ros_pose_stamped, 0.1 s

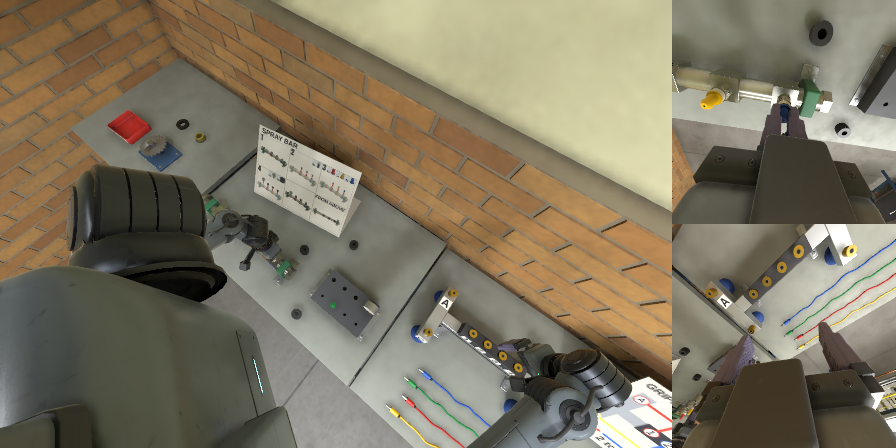R 562 -151 311, 0 0 -100, 0 -100 0, 94. L 88 410 127, 0 0 -100, 48 -88 0, 12. Base. Camera 183 55 1046, 15 37 -91, 92 -38 0
right_pose: {position: {x: 0.5617, y: -0.1511, z: 0.3110}, orientation: {x: 1.000, y: 0.000, z: 0.000, w: 0.000}}
right_gripper: {position: 0.0940}
left_pose: {position: {x: 0.0884, y: 0.4100, z: 0.1275}, orientation: {x: -0.969, y: -0.245, z: 0.001, w: 0.001}}
left_gripper: {position: 0.0125}
base: {forward: 0.0000, left: 0.0000, turn_left: 0.000}

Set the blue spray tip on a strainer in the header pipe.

right_pose: {position: {x: 0.5618, y: -0.1511, z: 0.3110}, orientation: {x: 1.000, y: 0.000, z: 0.000, w: 0.000}}
left_pose: {position: {x: 0.0893, y: 0.4096, z: 0.1234}, orientation: {x: -0.969, y: -0.245, z: 0.000, w: 0.001}}
left_gripper: {position: 0.0066}
